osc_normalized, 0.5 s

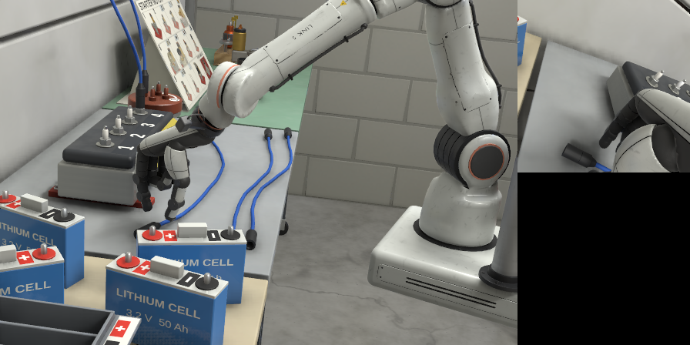R 577 323 55, 1 7 -100, 99 -17 -1, 22, tips 21 36 177, 21 97 178, 9 62 105, -14 57 94, -31 56 84. Base. Camera -115 1384 592, 39 -86 -34, -89 -44 9

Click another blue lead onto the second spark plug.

[0.004, -0.005, -0.028, 0.005, 0.003, -0.005, 0.68, 0.000, 0.000, 0.000, 0.000, 0.000, 0.000, 0.000, 0.000, 0.000, 0.000, 0.000, 0.000, 0.000, 0.000, 0.000, 0.000, 0.000, 0.000]
